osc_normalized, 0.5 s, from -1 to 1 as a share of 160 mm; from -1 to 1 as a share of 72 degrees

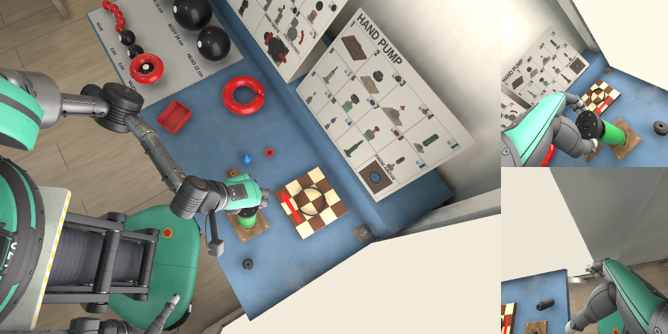R 322 -115 941, 52 55 -65, 21 -82 -53, 96, tips 15 -12 123, 21 106 124, 4 106 125, -13 107 122, -28 104 102. L 449 161 979, -1 1 -100, -91 -40 0, 52, tips 15 -13 124, 24 -80 125, 6 -80 125, -10 -43 56, -22 -42 51. Camera 474 12 1759, -3 30 -95, 100 10 0

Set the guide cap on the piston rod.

[0.000, 0.000, 0.000, 0.000, 0.000, 0.000, -1.00, 0.000, 0.000, 0.000, 0.000, 0.000, 0.000, 0.000, 0.000, 0.000, 0.000, 0.000, 0.000, 0.000, 0.000, 0.000, -0.007, 0.002, -0.162, 0.006, 0.008, 0.000, 0.22, 0.000, 0.000, 0.000, 0.000, 0.000, 0.000, 0.000, 0.000, 0.000, 0.000, 0.000, 0.000, 0.000, 0.000, 0.000]
